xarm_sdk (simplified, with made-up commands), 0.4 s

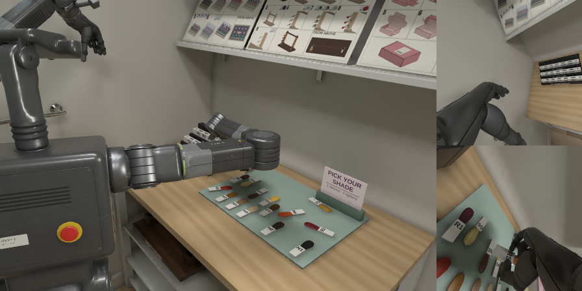R 282 -643 104, -50 -11 -86, 18 -98 2, 10, tips 18 29 106, 18 64 108, 6 45 63, -10 43 56, -22 42 51. L 511 -123 508, 7 -4 -100, -86 50 -8, 96, tips 15 12 123, 21 -106 124, 4 -106 125, -13 -107 122, -28 -104 102. Base. Camera -660 -179 650, 87 -30 -39, -31 -95 3
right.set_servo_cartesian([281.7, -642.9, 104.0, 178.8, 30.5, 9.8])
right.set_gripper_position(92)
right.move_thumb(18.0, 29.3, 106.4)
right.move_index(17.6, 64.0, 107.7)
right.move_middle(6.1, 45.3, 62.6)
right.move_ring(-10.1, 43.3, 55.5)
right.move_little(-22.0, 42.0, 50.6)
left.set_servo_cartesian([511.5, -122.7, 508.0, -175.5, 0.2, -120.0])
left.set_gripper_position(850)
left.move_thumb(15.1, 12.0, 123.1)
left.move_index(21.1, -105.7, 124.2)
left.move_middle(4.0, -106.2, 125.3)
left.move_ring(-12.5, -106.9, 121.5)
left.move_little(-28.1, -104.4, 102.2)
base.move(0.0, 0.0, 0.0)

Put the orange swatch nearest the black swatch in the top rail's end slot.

right.set_servo_cartesian([350.6, -637.0, 118.6, 178.4, 43.3, 37.6])
right.set_gripper_position(0)
right.move_thumb(18.4, 35.6, 103.6)
right.move_index(18.8, 57.1, 105.3)
right.move_middle(6.1, 44.4, 63.1)
right.move_ring(-10.2, 43.6, 55.3)
right.move_little(-21.3, 41.1, 51.2)
left.set_servo_cartesian([511.7, -122.7, 507.9, -175.5, 0.2, -120.0])
